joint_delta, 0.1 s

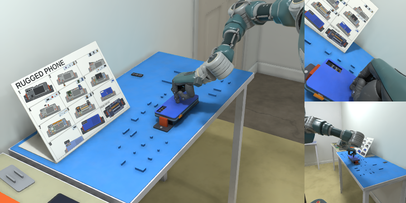R joints 55 61 -90 130 8 -91 107, 457 -226 60, 20 -11 -97, 84 -49 23, 0, tips 21 44 80, 17 47 124, 6 44 74, -10 40 67, -23 39 60. Torso joints 704. Base. Camera 456 1052 799, 7 -86 -50, -100 -6 -3

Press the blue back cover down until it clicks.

R486492493483488510507500t500500500i500500501m500500500r500500500l500500500 B500500500
